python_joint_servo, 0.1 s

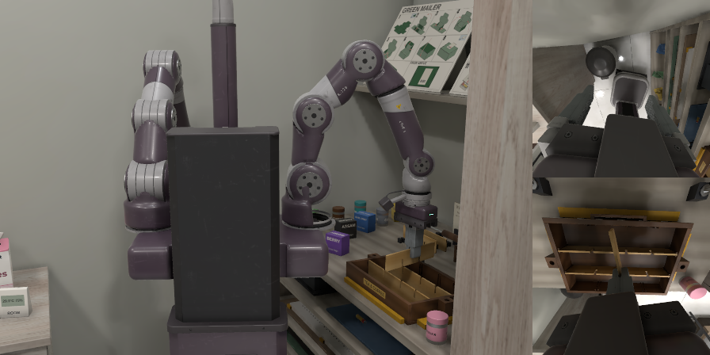R joints 94 3 27 126 2 24 -38, 47 -445 114, 1 1 -100, -84 -54 -1, 3. L joints -4 27 5 112 0 36 4, 430 162 133, 0 0 -100, 0 -100 0, 94. Torso joints 722. Base. Camera -1270 -67 605, 97 -2 -22, -2 -100 -1
right.servo_j([1.634, 0.056, 0.479, 2.204, 0.028, 0.412, -0.657])
right.gripper.move(0.003)
left.servo_j([-0.069, 0.464, 0.086, 1.962, 0.002, 0.631, 0.067])
left.gripper.move(0.094)
torso.move(0.722)
base.move(0.000, 0.000, 0.000)

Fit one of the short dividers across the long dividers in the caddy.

right.servo_j([1.792, 0.127, 0.475, 2.124, -0.006, 0.421, -0.615])
right.gripper.move(0.000)
left.servo_j([-0.070, 0.464, 0.086, 1.962, 0.000, 0.630, 0.070])
